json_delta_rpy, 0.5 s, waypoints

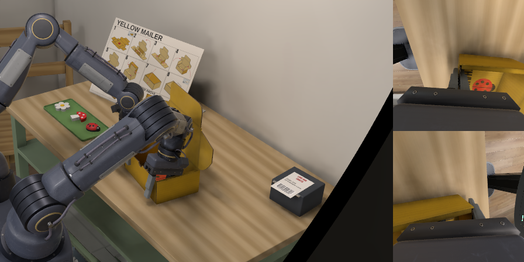R 465 -121 26, -33 -3 -94, -94 10 32, 49. L 480 41 49, 0 -1 -100, 99 -13 0, 3. Base. Camera -441 -1342 1161, 56 65 -51, 78 -62 7

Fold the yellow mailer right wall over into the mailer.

{"right": {"position": {"x": -6.1, "y": 10.4, "z": 65.7}, "rotation": {"roll": 3.3, "pitch": -7.5, "yaw": -3.5}}, "left": {"position": {"x": 1.0, "y": 4.3, "z": 21.3}, "rotation": {"roll": 0.0, "pitch": -0.4, "yaw": 1.5}, "grip": 0.23}, "base": {"forward": -0.2, "left": -0.2, "turn_left": 0.0}}
